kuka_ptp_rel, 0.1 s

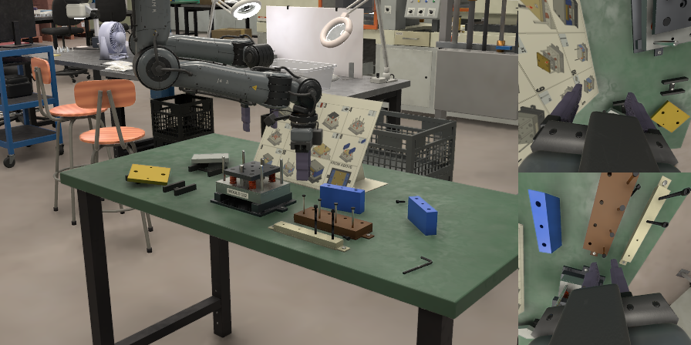R joints -7 3 -10 90 -12 -82 40, 370 -185 130, 0 0 -100, -31 -95 0, 24. L joints -17 2 1 104 -54 -87 -17, 300 200 170, 0 0 -100, -94 -34 0, 80. Torso joints 766. Base. Camera 116 -1790 622, 9 95 -29, 100 -9 -2

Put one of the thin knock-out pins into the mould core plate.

R: PTP_REL {A1 0.27, A2 0.12, A3 -0.23, A4 -1.07, A5 0.19, A6 0.85, A7 0.02}
